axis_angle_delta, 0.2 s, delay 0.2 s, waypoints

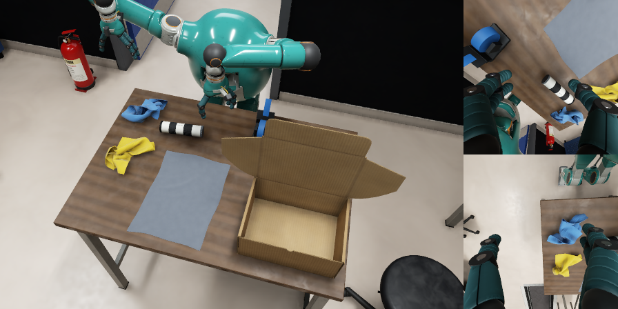R 264 -385 234, 0 0 -100, 0 100 0, 126, tips 0 -75 146, 12 74 147, -12 74 147. L 456 76 220, 0 0 -100, 71 -70 0, 91, tips 0 54 145, 12 -54 146, -12 -54 146. Base. Camera 1332 349 1184, -58 -14 -80, -25 97 1

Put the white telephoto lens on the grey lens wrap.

right position: 0.0 0.0 0.0
left position: 0.7 3.4 -1.1; rotation: 0.01 0.02 1.00 15.9; gripper: 7.3; thumb: 0.0 -1.0 0.0; index: 0.0 0.9 0.0; middle: 0.0 0.9 0.0
base: 0.0 0.0 0.0
